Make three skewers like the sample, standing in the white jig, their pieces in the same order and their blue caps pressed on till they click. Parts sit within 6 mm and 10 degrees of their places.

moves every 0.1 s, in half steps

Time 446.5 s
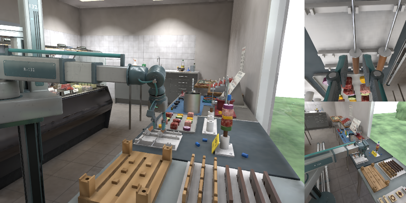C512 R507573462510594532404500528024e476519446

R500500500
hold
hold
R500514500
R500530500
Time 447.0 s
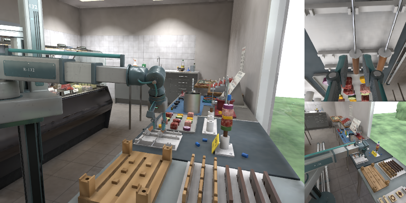C512 R507574461510594533404500528024e476520446

R500544500500502500500
R500548500
R500544500
R498536500
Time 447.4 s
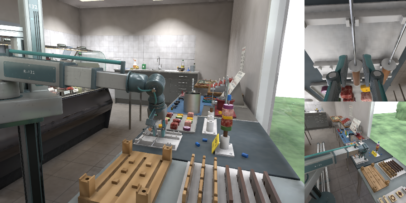C512 R507582461510594533404500529024e476526446

R500524500
hold
hold
R500500500500500500476
hold
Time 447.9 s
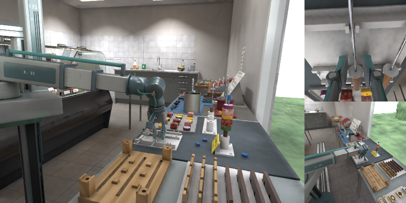C512 R507584461510594533404500529024e476528446

hold
hold
hold
hold
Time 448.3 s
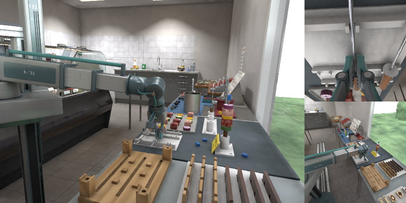C512 R507584461510594533404500529003e476528446

hold
hold
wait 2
R500474500
R502448500498500500500
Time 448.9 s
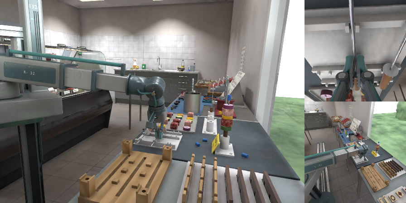C512 R507583461510594533404500529002e476528446

R511426508492494503500
R522422519485488504500
R538436532475480507500
R549456541469474508500
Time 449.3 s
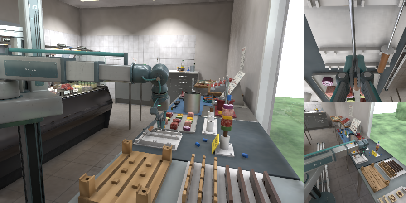C512 R509571464507596527403500524002e481517451

R558470547463470507500
R560476547461470505500
R560476547461470503500
R560478549462470501500
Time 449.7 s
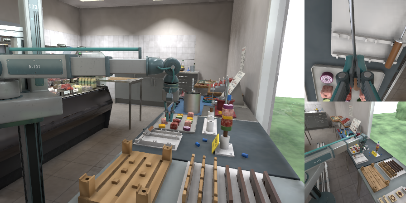C512 R519567471501600506400500507002e494511468

R560478549462470501500
R562478549460470498500
R562476549460470496500
R562476549460468494500
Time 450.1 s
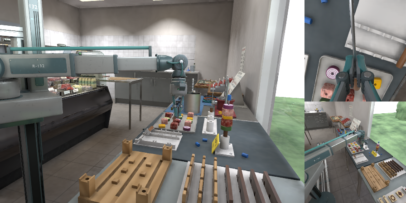C512 R529563479502599483401500489002e503508486

R562476549461468492500
R562476549461468490500
R562476549461470488500
R562476549462470486500
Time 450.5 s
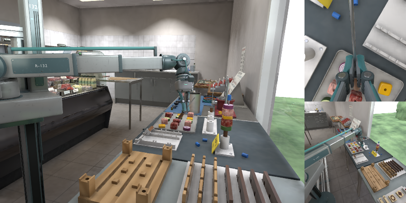C512 R539559487511592463404500471002e509508503

R562476549464470487500
R564476549464468485500
R564476549464468483500
R563476551464468481500
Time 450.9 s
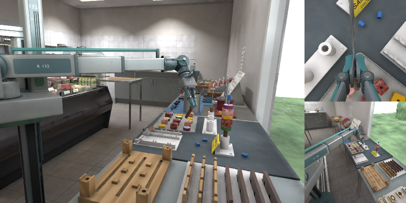C512 R550555496526581448411500455002e511510518

R564476549467468479500
R563476551467468477500
R563476551467470475500
R563476553469470475500
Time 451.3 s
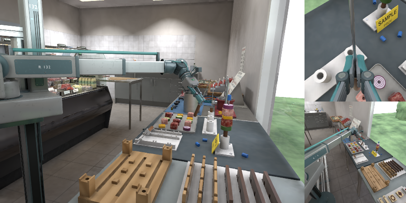C512 R561551504546565440420500440002e511514530

R563476551469470473500
R563476551472468472500
R561476551474468472500
R556478546476472472500
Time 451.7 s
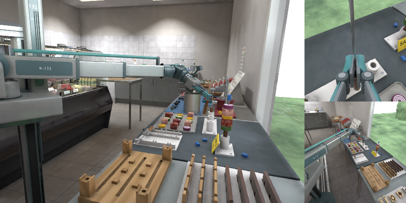C512 R571547512565547440432500427002e511520537

R543496536483478479500
R527516524488486486500
R514522514
R505514507497496495500
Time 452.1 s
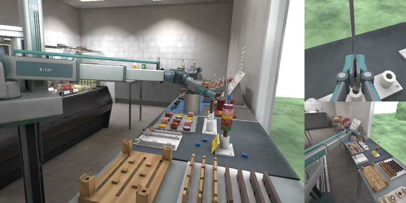C512 R577548517575535443439500420002e512527540

R502506502500498498500
hold
hold
R500512498
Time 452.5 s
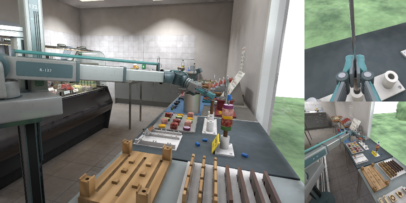C512 R577549518575534444440500420002e511528540

R500524500
R500536500
R500542500
R500550500
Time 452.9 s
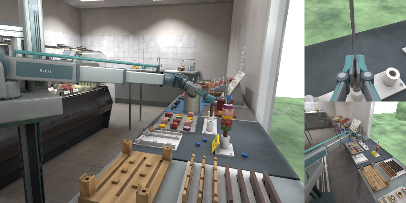C512 R577553518575535444440500420002e511532540

R502558498
R500556500
R500546500500500500518
R500528500
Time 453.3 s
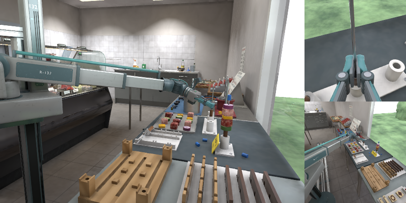C512 R577562518575534444440500420004e511540540

hold
R500506500
hold
hold
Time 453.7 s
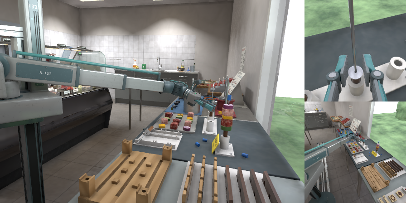C512 R577564517575534444440500420024e512541540

hold
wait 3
R480496513
R458494524502502502500
R432494523507508509500
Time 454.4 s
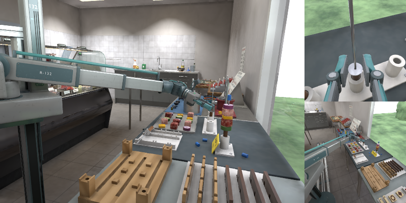C512 R575564519575535444440500420024e509541541

R418498507512516516500
R418504482519524523500
R424508467524528528500
R432510456526530528500
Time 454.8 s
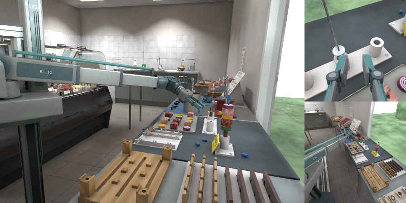C512 R562564518564547440431500427024e503534542

R434510452528530528500
R434512452529530526500
R434510450531530525500
R434510450531530523500
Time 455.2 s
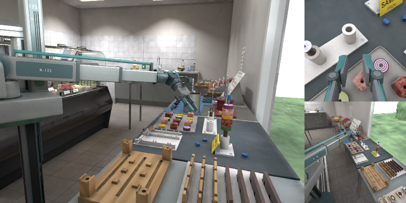C512 R551566510545566440420500440024e502527535

R432510452533530521500
R434510452533530521500
R434510452534530519500
R434510454534530519500
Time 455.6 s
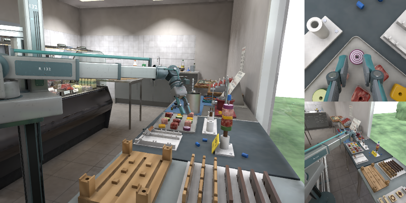C512 R541567503529579446412501453024e501521523

R434510454536530517500
R434508454536530515500
R436508453536530513500
R436508453537530511500
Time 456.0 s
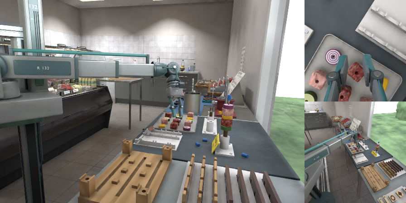C512 R529569494512592462404500470024e498517509

R436508455537530509500
R434508454537530507500
R436508455540530506500
R436508455540530504500
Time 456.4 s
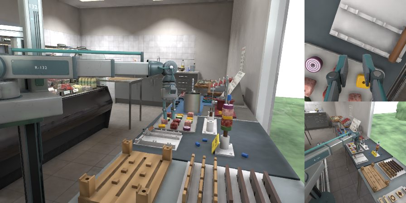C512 R518570487503598482401500487024e492515493

R436508455540530504500
R436508455538530501500
R438508455538530499500
R438508455539530497500
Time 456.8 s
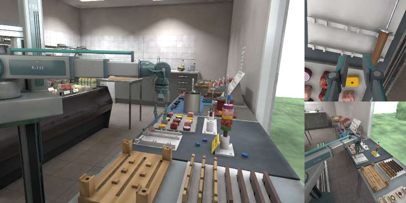C512 R508572480500600502400500503024e482515475

R438506455539530497500
R439506457537530495500
R445506460533528495500
R456504468527522494500
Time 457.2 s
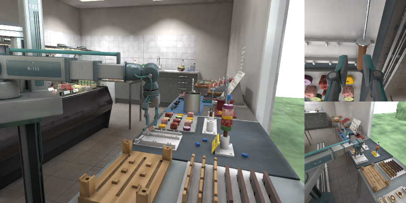C512 R497573472506597525402500522024e469518459

R469502475519516495500
R482502485
hold
hold
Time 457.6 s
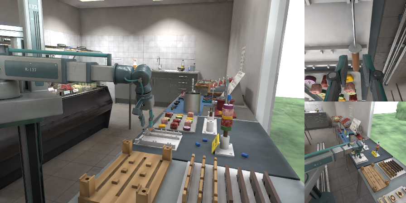C512 R493573469510594533404500529024e463519453

R500500500
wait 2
R497514492
R494528483
R493542479
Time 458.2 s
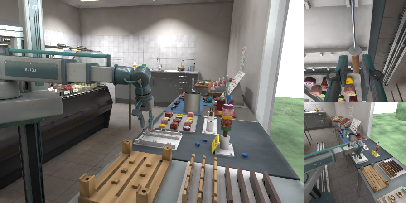C512 R493575468510594533404500529024e462521452

R494548483
R497544490
R499538496
R500524498
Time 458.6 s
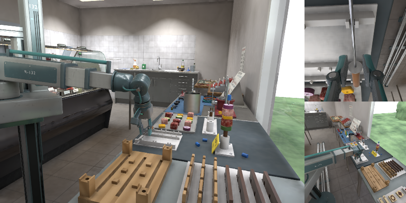C512 R492583466510594533404500529024e462527450

R500512500
hold
R500500500500500500476
R500500500
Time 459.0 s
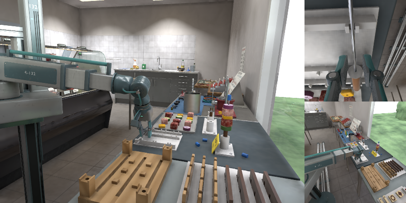C512 R492584466510594533404500529024e462528450

hold
hold
hold
hold
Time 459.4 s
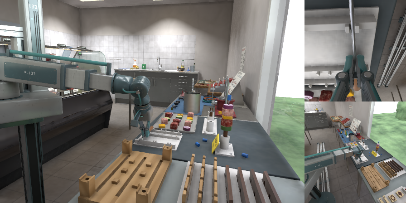C512 R492584466510594533404500529002e462528450

hold
hold
R500474500
R504450501498498500500
R519438507490492503500
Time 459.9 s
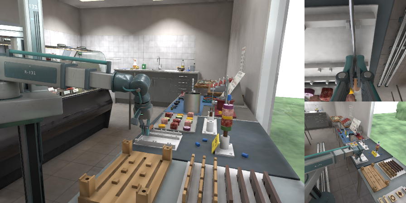C512 R492581466510594532404500528002e462525450

R538442516479484507500
R558454520469478508500
R567462526462474509500
R569470526459474506500
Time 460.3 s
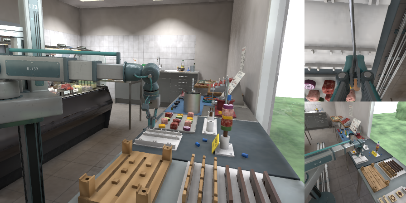C512 R498573468504598521402500520002e473516459

R569472526457472504500
R569474524457472502500
R571472524457472502500
R571472524460472500500
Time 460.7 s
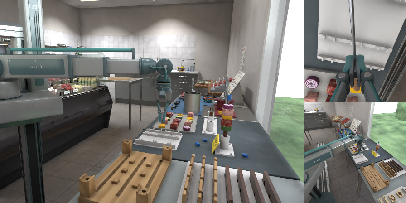C512 R510568472500600497400500504002e486512474

R573472527458472498500
R571472526458472496500
R571472526458474494500
R573472527459474492500
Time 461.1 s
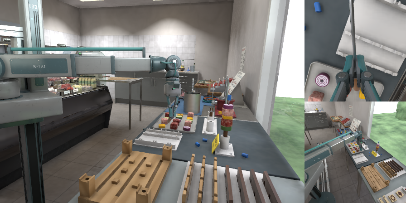C512 R523563477504596471401500486002e496510489

R573472527459472492500
R573472525459472490500
R573472527459472488500
R573472527462472486500
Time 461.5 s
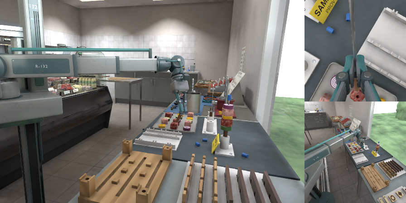C512 R536559481515586451404500471002e503510503

R573472527462472484500
R573470527462472482500
R573470527462472481500
R573470529462472481500
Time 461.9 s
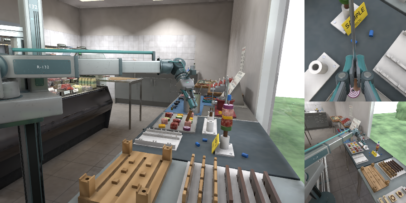C512 R546554485529574439409500458002e506513514

R573470529463472479500
R575470529465472477500
R573470529465472477500
R571472528467472475500
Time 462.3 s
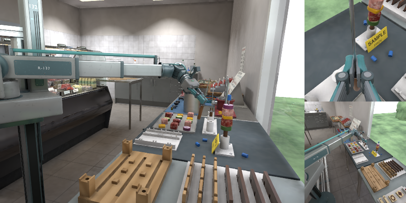C512 R560549490549553431418500442002e508518521

R567476526469474475500
R552494519478480481500
R533514513486486488500
R517520508493492493500
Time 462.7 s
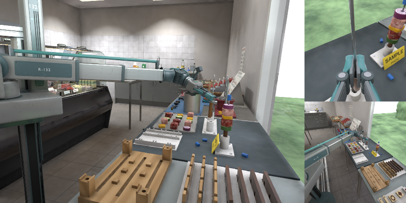C512 R569547493563536431426500433002e510525524

hold
hold
hold
hold
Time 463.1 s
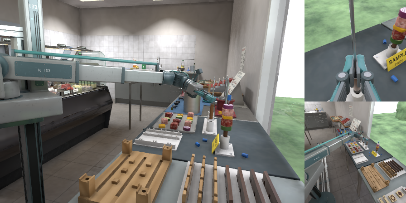C512 R570549494565534432427500431002e510527525

R498512498
R500524498
R500536498
R500542500
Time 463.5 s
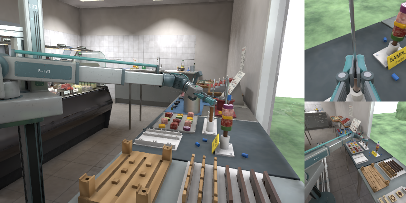C512 R570553494565534432427500431002e510530524

R500550500
R500558500
R500556500
R500546500500500500518
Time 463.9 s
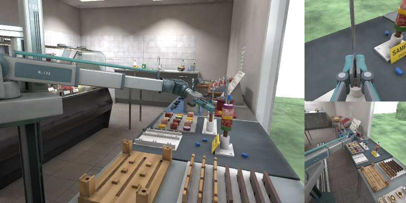C512 R570561494564534432427500431002e510538524

R500528500
hold
R500504500
hold
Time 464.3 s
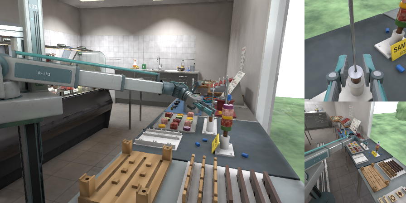C512 R570564494564534432427500431024e510541524

hold
hold
hold
hold
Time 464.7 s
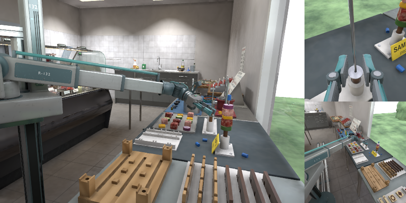C512 R570564494564534432427500431024e510541524

R483498518
R466496540502500502528
R446498569507500507500
R435504590516500514500
